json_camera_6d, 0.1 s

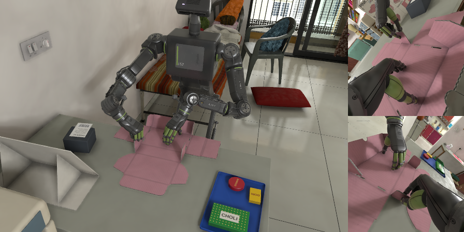R -181 111 1399, 0 80 60, 96 17 -23, 0, tips 15 37 125, 16 55 126, 7 44 75, -10 40 67, -21 39 60. L -7 108 1492, -3 85 53, 74 -34 58, 91, tips 15 5 124, 21 -101 125, 4 -101 125, -12 -102 122, -28 -100 105. Base. Camera 1703, 3 -84 -55
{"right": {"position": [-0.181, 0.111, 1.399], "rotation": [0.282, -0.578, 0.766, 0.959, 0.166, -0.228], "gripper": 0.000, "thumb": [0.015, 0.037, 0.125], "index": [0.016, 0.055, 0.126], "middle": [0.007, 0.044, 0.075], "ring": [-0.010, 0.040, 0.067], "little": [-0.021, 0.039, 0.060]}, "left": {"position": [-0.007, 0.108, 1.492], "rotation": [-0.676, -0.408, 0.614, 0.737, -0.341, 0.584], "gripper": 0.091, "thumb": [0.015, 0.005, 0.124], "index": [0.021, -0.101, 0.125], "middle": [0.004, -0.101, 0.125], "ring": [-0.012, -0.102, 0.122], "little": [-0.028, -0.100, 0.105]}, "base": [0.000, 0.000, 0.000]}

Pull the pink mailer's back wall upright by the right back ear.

{"right": {"position": [-0.179, 0.112, 1.399], "rotation": [0.281, -0.578, 0.766, 0.960, 0.166, -0.227], "gripper": 0.000, "thumb": [0.015, 0.042, 0.125], "index": [0.017, 0.052, 0.126], "middle": [0.007, 0.044, 0.075], "ring": [-0.011, 0.040, 0.066], "little": [-0.022, 0.039, 0.060]}, "left": {"position": [-0.003, 0.116, 1.500], "rotation": [-0.682, -0.406, 0.608, 0.732, -0.375, 0.569], "gripper": 0.076, "thumb": [0.015, 0.003, 0.125], "index": [0.021, -0.101, 0.125], "middle": [0.003, -0.090, 0.126], "ring": [-0.012, -0.102, 0.122], "little": [-0.028, -0.101, 0.104]}, "base": [0.000, 0.000, 0.000]}
